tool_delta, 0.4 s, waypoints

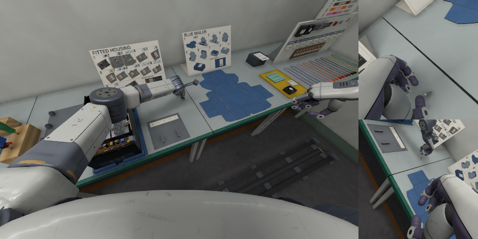R 431 334 267, 0 100 0, -81 0 59, 9, tips 17 30 107, 18 64 108, 6 44 74, -10 40 66, -21 39 60. L 30 586 595, 21 98 -2, 10 -4 -99, 9, tips 17 -30 106, 17 -65 108, 6 -44 74, -10 -40 66, -22 -39 59. Base. Head 0 54. Camera 611, 0 81 58, 100 0 0

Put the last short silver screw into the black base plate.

R500500500500500500501i500500500m500500500r500500500l500500500 L496498534500500502501t500500500i500500500m500500500r500500500l500500500 B500500500 E500500
